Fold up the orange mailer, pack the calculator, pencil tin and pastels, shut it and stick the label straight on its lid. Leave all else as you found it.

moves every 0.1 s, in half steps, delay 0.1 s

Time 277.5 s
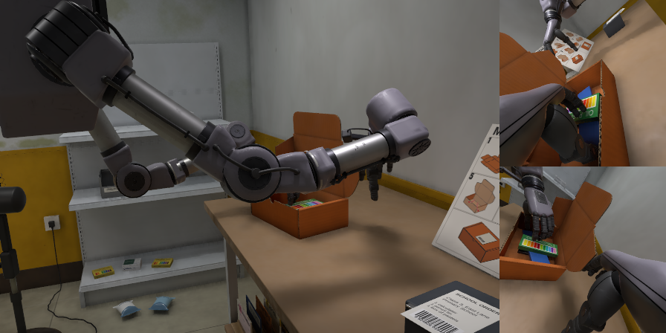C512 R566567478502599514511486598096t515488623i526605625m505606625r484606622l460602603e498544414 L518588525519598500418516554060t515491624i524415625m505416625r486415622l464415609e417567523

R457506493499482498500i500501500
R458506499500474494500
R461508509500468492500 Li500503501
R463510515500464494500
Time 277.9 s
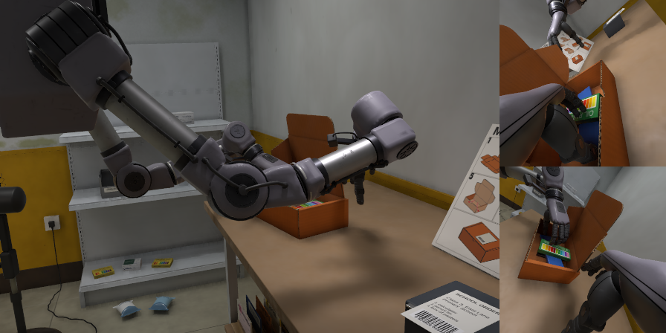C512 R556569476504599514497486599096t515488623i526604625m505606625r484606622l460602603e493550411 L518588524519598500418516554060t515491624i524416625m505416625r486415622l464415609e417567523

R470508513502468493500
R478508504502476493500i500503499
R479508500502480493500
R479508500500480494500
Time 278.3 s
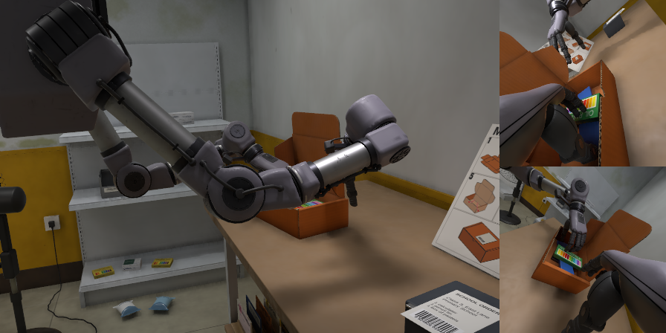C512 R551570478506598516476486596096t515488623i526605625m505605626r484606622l460602603e491551413 L518588524519598500418516554060t515491624i524416626m505416625r486415622l464415609e417567523

R478506504500480494500m500502499
R481506507502480493500
R482506509503480495500i500499500m500503499
R483504513503480495500
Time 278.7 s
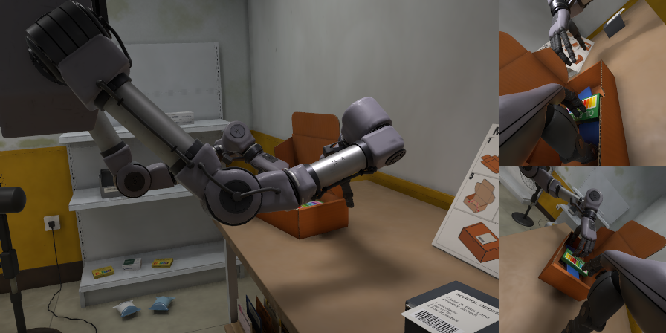C512 R547571479509598519462486591096t515488623i526606624m505606625r484605622l460602603e490552414 L518588524519598500418516554060t515491624i524416626m505416625r486415622l464415609e417567523

R480504524502482493500m500500501r500502499
R481504535504486493500i500501500r500503499
R485504544503492495500m500499500r500504499
R497502547r500502499
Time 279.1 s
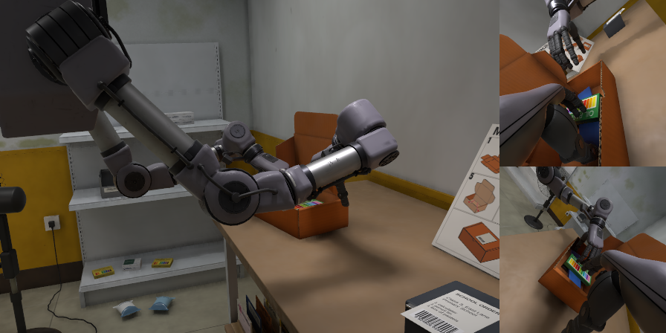C512 R544572485511597522451486586096t515488623i526606624m505607626r484606622l461600604e489553419 L518588524519598500418516554060t515491624i524416626m505416625r486415622l464415609e417567523

R507500548l499502499
R515500539r500499500l499503498
R521500531
R522500527
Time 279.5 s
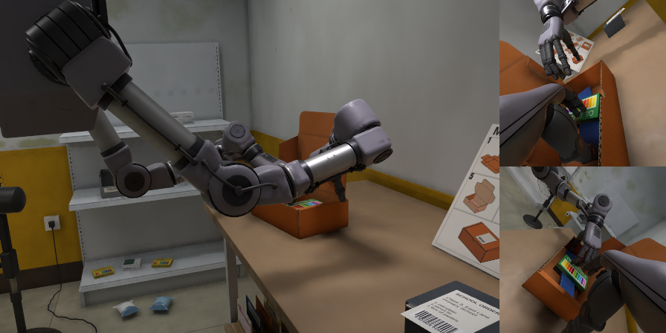C512 R546572494511597522450486586096t515488623i526606624m505606625r484607621l461600604e492549427 L518588524519598500418516554060t515491624i524416626m505416625r486415622l464415609e417567523

R518500520l499504498
R508500508
R487500489l499505497
R464500469
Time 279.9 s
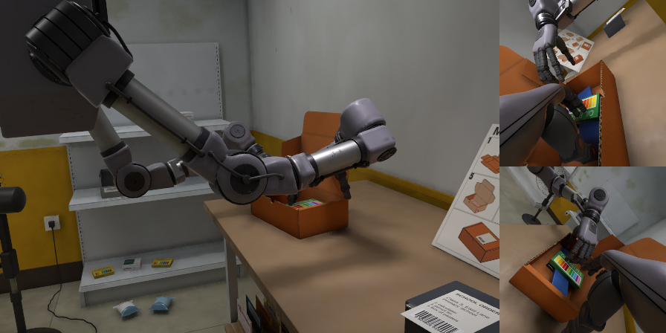C512 R549572497511597522450486586096t515488623i526606624m505606625r484606621l460603603e493548428 L518588525519598500418516554060t515491624i524416626m505416625r486415622l464415609e417567523

R452500453 Li500503500
R449496446l500501499
R447486436496508507500 Li500504500
R449472431494518516500l500501500
